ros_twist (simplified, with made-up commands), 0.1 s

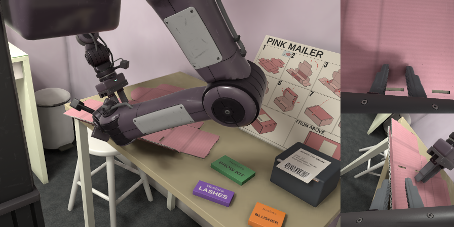R 207 143 59, 31 78 -54, 59 29 76, 26. L 340 246 19, 21 -46 -86, -91 -41 -1, 29. Base. Camera -184 -638 551, 57 68 -47, 78 -62 5

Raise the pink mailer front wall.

right_twist: {linear: {x: 0.087, y: 0.034, z: 0.045}, angular: {x: 0.00, y: 0.00, z: 0.00}}
right_gripper: {position: 0.025}
left_twist: {linear: {x: 0.000, y: 0.000, z: 0.000}, angular: {x: 0.00, y: 0.00, z: 0.00}}
left_gripper: {position: 0.030}
cmd_vel: {linear: {x: 0.000, y: 0.000}, angular: {z: 0.00}}
